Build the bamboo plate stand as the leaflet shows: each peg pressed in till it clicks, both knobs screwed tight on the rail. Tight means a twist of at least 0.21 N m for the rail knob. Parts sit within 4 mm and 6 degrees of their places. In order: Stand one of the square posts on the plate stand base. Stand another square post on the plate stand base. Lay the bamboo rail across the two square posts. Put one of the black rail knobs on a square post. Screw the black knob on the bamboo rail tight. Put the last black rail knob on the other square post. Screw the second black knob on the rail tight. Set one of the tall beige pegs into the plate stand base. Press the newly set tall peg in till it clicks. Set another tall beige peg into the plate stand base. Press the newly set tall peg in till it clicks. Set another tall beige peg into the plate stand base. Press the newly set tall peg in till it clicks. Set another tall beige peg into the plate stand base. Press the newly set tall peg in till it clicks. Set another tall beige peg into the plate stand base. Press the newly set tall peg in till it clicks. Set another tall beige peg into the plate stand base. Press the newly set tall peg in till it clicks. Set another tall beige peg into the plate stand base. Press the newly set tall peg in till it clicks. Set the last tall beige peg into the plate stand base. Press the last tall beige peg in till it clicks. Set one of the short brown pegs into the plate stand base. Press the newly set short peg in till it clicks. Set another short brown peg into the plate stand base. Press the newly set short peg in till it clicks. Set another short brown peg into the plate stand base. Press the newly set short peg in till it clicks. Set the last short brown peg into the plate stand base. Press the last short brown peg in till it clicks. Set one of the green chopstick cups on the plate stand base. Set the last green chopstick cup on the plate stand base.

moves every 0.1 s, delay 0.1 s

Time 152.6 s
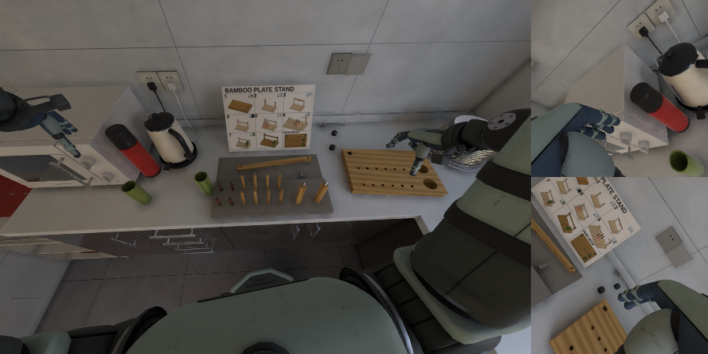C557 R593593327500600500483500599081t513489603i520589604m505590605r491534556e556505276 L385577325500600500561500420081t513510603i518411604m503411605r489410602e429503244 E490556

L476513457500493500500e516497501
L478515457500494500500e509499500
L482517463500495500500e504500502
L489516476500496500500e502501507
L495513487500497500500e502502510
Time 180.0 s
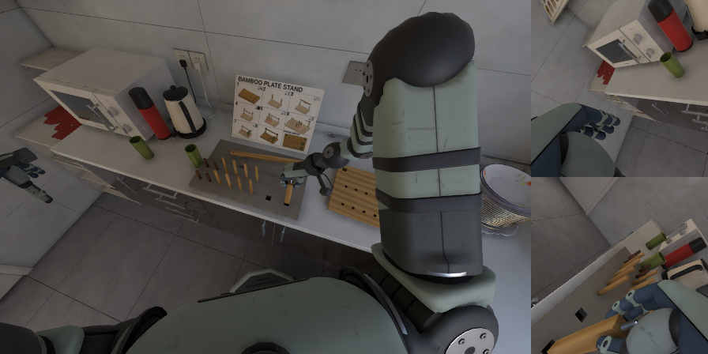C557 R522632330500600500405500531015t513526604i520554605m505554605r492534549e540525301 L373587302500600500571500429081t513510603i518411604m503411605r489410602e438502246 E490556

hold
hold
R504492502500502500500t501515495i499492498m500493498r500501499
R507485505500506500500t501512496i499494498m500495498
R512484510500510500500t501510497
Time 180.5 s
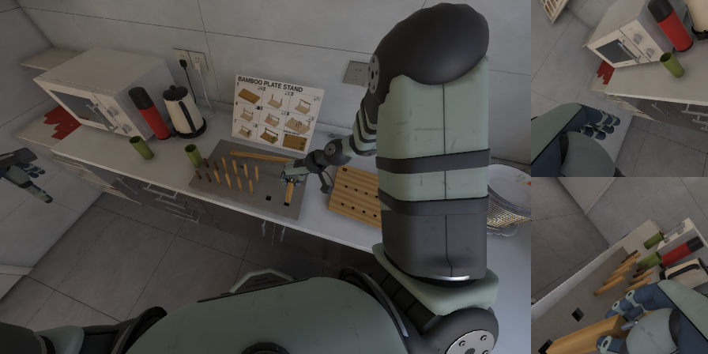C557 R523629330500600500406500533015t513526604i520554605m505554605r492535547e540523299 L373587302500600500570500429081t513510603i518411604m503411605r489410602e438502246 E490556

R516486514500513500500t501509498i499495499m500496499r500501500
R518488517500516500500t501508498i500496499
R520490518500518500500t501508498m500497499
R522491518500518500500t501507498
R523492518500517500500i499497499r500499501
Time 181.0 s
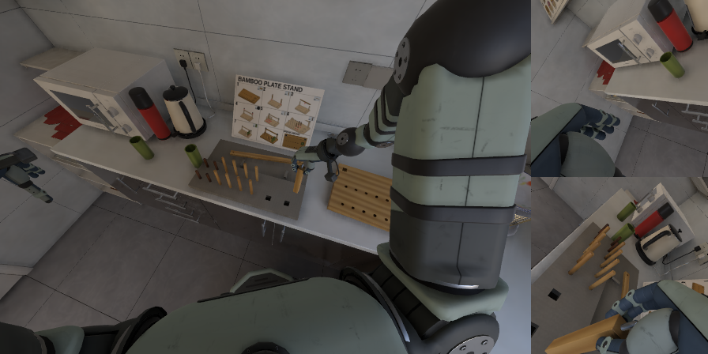C557 R532622339500600500419500558016t513526604i520554605m505554605r492536547e543518295 L373587302500600500570500429081t513510603i518411604m503411605r489410602e438502246 E490556

R523493518500518500500t501506498
R524494517501518500500m500497499
R524495516501517500500r500500501
R525495516500518500500t500506499
R526496516500518499500
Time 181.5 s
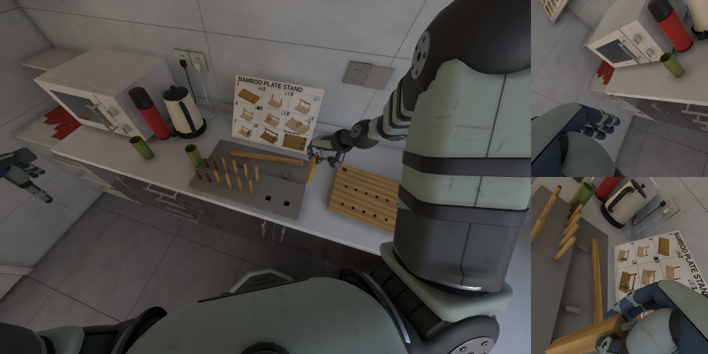C557 R545619349499600500442500582017t513525604i520554605m506554605r492536548e547517294 L373587302500600500571500429081t513510603i518411604m503411605r489410602e438502246 E490556

R526497515500517499500
R526497515500518500500e500504505
R527497514501518500500
R527498514501517500500
R529499513500518500500
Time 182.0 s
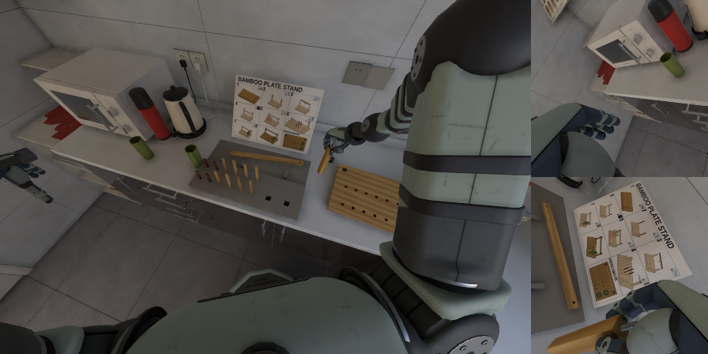C557 R559618358499600500473500596017t513525605i520554605m506554605r492536548e548518295 L373587302500600500570500429081t513510603i518411604m503411605r489410602e438502246 E490556

R529499512500518500500
R529499512501518500500
R530500511501518500500
R531502511500518499500
R531503510500517499500
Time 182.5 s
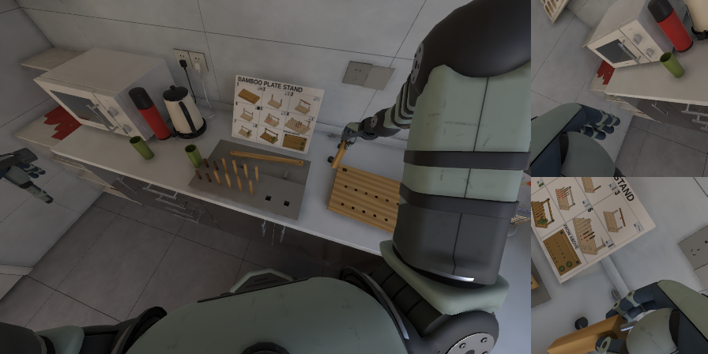C557 R575618365499600501507500600017t513525605i520554605m506554605r492536548e550520298 L373587302500600500571500429081t513510603i518411604m503411605r489410602e437502246 E490556

R530504509500517500500
R528506508501516500500
R524508506501514500500
R517510504500510500500
R510511502500506500500
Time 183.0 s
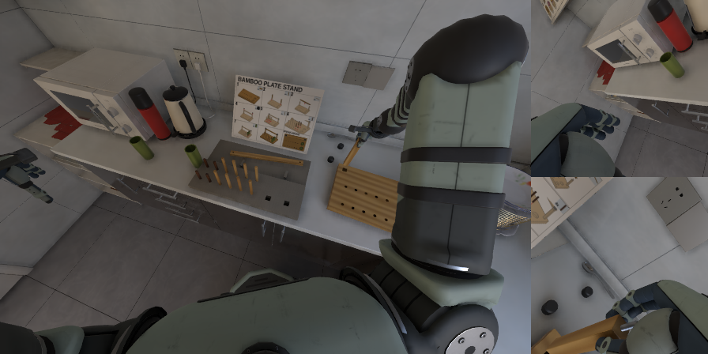C557 R590622370499600501535499594017t513525605i520554605m506554605r492536548e554525302 L373587302500600500570500429081t513510603i518411604m503411605r489410602e437502246 E490556

R505507500
hold
hold
hold
hold
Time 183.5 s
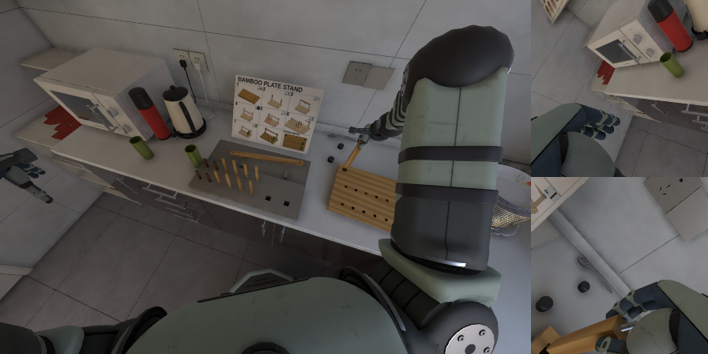C557 R592625370499600501539500592017t513525605i520554605m506554605r492536548e555528305 L373587302500600500571500429081t513510603i518411604m503411605r489410602e437502246 E490556

hold
hold
R499499499
hold
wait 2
R501505498500501500500
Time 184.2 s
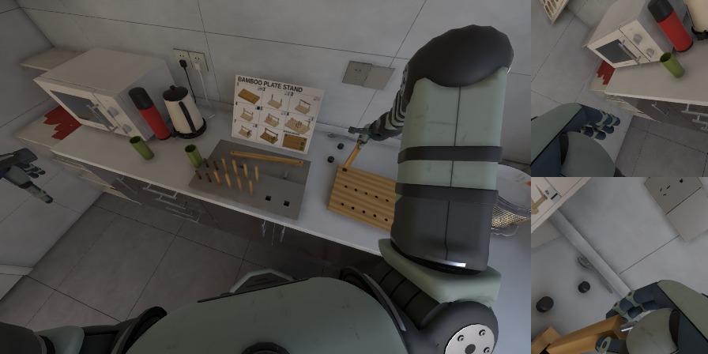C557 R592625370499600501539499592017t513525605i520554605m506554605r492536548e555528305 L373587302500600500571500429081t513510603i518411604m503411605r489410602e437502246 E490556

R501510497
R501511498500501500500
R501509499
R501504499
hold
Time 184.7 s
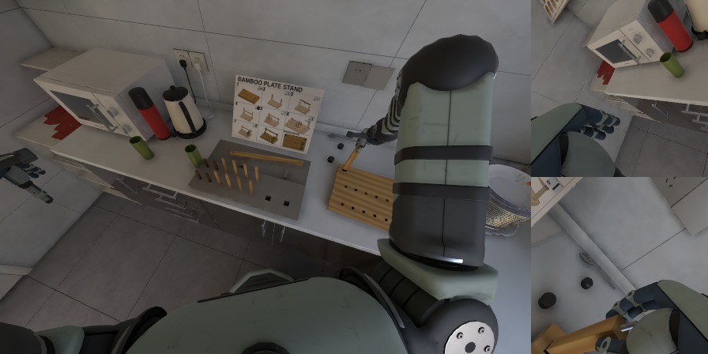C557 R592630370499600501540500592017t513525605i520554605m506554605r492536548e555531306 L373587302500600500570500429081t513510603i518411604m503411605r489410602e437502246 E490556

R500499498
hold
hold
R500501499
R500502499
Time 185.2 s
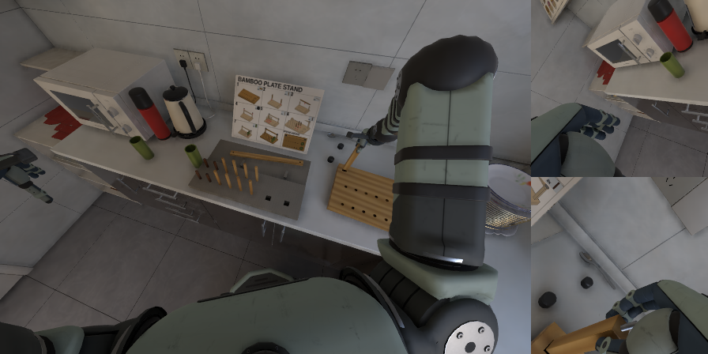C557 R592630370499600501540500592017t513525605i520554605m506554605r492536548e556531307 L373587302500600500571500429081t513510603i518411604m503411605r489410602e437502246 E490556

R500503499
R500503499t502506499i500498500r500499501
R501503498
R500503498
R500503499
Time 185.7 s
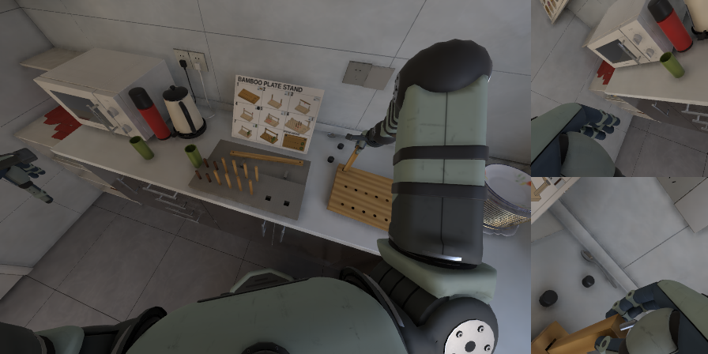C557 R593632369499600501540500592017t514525605i520555606m506554605r492535549e556532307 L373587302500600500571500429081t513510603i518411604m503411605r489410602e437502246 E490556

R500503499
R500504499
R500505498t499506498i500496499
hold
hold
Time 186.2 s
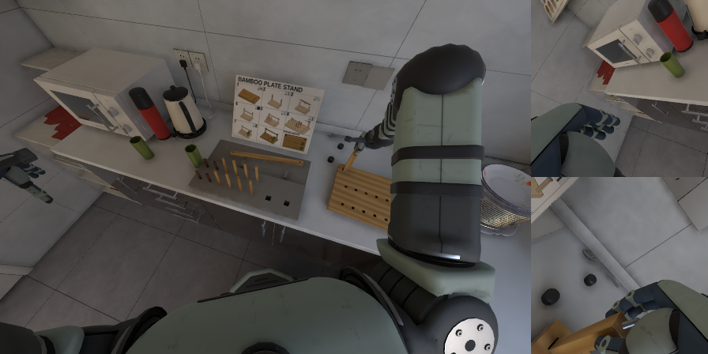C557 R593634370499600501540500592016t514526605i520555606m506554605r492535549e556534308 L373587302500600500571500429081t513510603i518411604m503411605r489410602e438502246 E490556

hold
R500496499
R500492499
R500490499
R500490499
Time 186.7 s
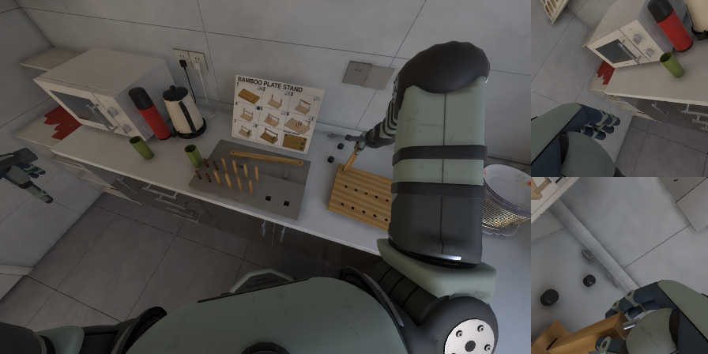C557 R592632369499600501540500592017t513525604i521554606m506554605r492535549e556533308 L373587302500600500571500429081t513510603i518411604m503411605r489410602e437502246 E490556

hold
R500497499
hold
hold
R500501499
R499503500
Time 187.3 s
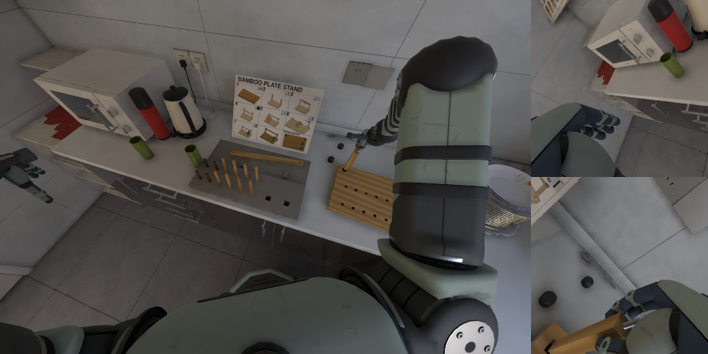C557 R592630369499600501540500592017t513525604i521554606m506554605r492535549e556531307 L373587302500600500571500429081t513510603i518411604m503411605r489410602e437502246 E490556

R499503500
R499503500
R499503499
R500503499
R500503499
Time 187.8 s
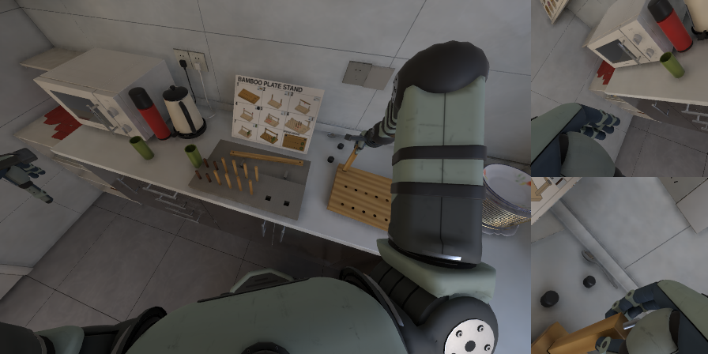C557 R592632370499600501540500592017t513525604i521554606m506554605r492535549e556533308 L373587302500600500571500429081t513510603i518411604m503411605r489410602e437502246 E490556

R500504499
R500504499
R500504499
R500503499
hold
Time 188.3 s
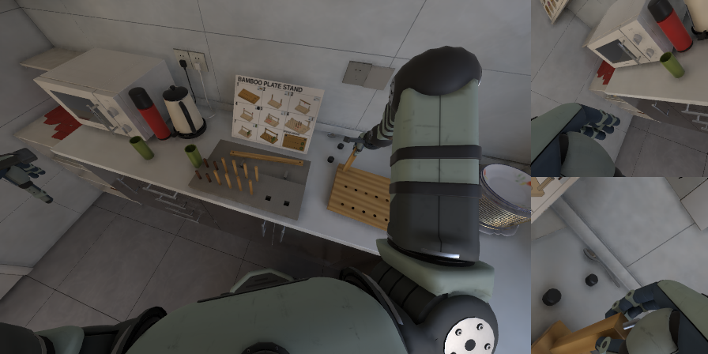C557 R592635370499600501540500592017t513525604i521554606m506554605r492535549e556534309 L373587302500600500571500429081t513510603i518411604m503411605r489410602e437502246 E490556

hold
hold
R500504499t501505499i499497499m499497499
R500508499
R500509499
R500507499
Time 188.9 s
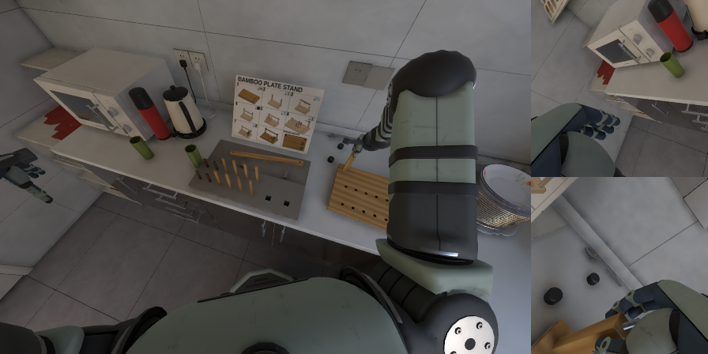C557 R592637370499600501540500592017t513525605i520554605m505554605r492535549e557536310 L373587302500600500571500429081t513510603i518411604m503411605r489410602e437502246 E490556

hold
hold
hold
Rt500503500i500499500m500499500
R500500499t500501500i500499500m500499500
Rt500499500i500501500m500501500
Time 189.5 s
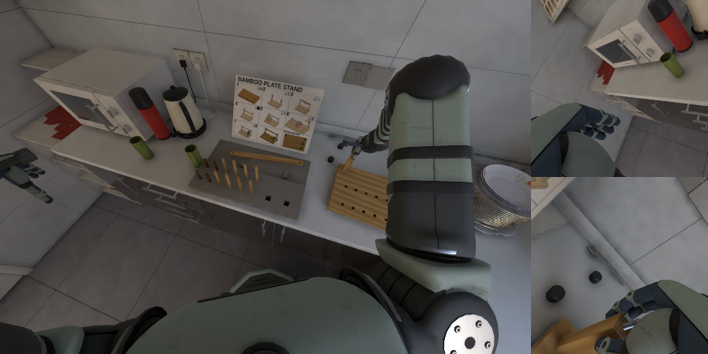C557 R592639370499600501540500592018t513524605i520555606m505554605r492535549e557537310 L373587302500600500571500429081t513510603i518411604m503411605r489410602e437502246 E490556

hold
Rt500499500i500501500m500502500
Rt500499500i500502500
Rt500495500i500505500m500505500
Rt500492500i500508500m500508500r500499503
Rm500506500r500499504
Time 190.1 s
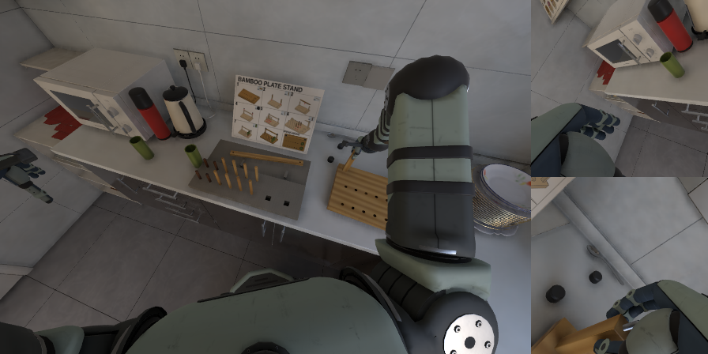C557 R592639370499600501540500592023t513522605i520557606m505557605r492535549e557538310 L373587302500600500571500429081t513510603i518411604m503411605r489410602e437502246 E490556

Rr500499504
Rr500500503
Rr500500502
hold
Rr500500501
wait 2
R500491499
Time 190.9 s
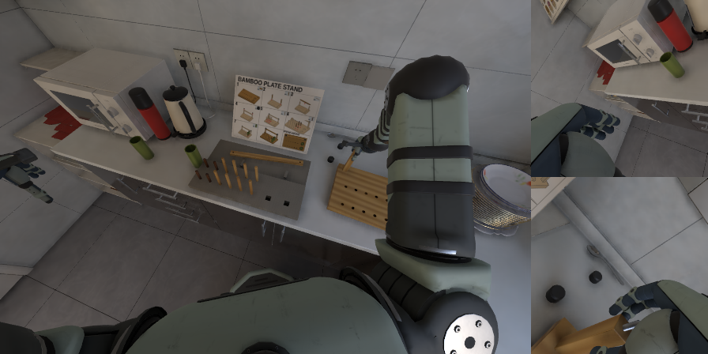C557 R592639370499600501540500592036t513515605i520564606m505563605r492534555e557538310 L373587302500600500571500429081t513510603i518411604m503411605r489410602e437502246 E490556

R500483499
R500474498e494486492
R500469498
R499466499
R500469499
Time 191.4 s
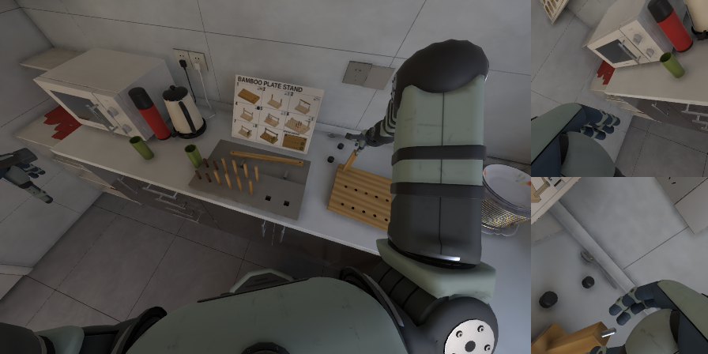C557 R592629370499600501540499592036t513515605i520564606m505563605r492534555e555531307 L373587302500600500571500429081t513510603i518411604m503411605r489410602e437502246 E490556

R500476499
R500484499
R500491500
hold
hold
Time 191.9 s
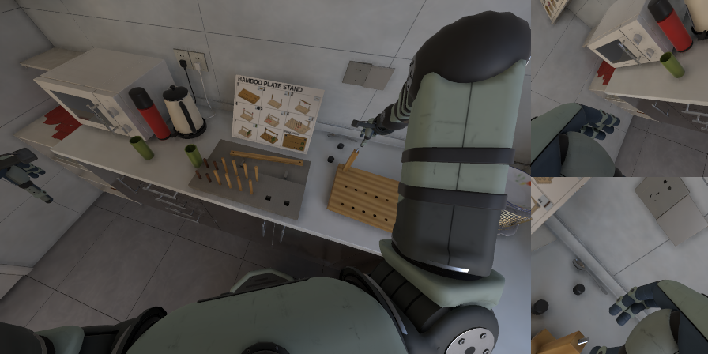C557 R592618370499600501540500592036t513515605i520564606m505563605r492534555e554525302 L373587302500600500571500429081t513510603i518411604m503411605r489410602e437502246 E490556

hold
B501499501
B505493511
R501500499 B512482528
B520473543
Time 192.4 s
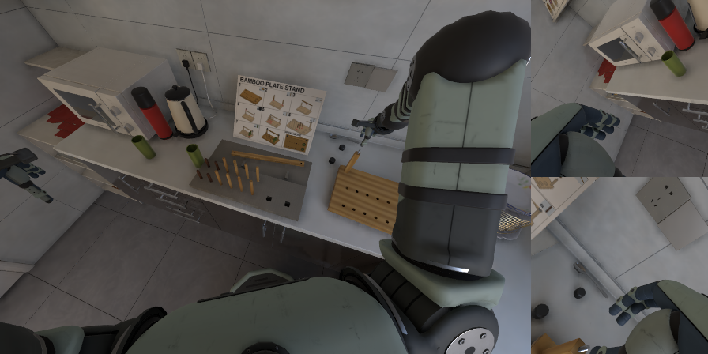C556 R592618371499600501540499592036t513515605i520564606m505563605r492534555e555525302 L373587302501600500571500429081t513510603i518411604m503411605r489410602e438502247 E490556

B523469549
B520473542
B512482527
hold
hold
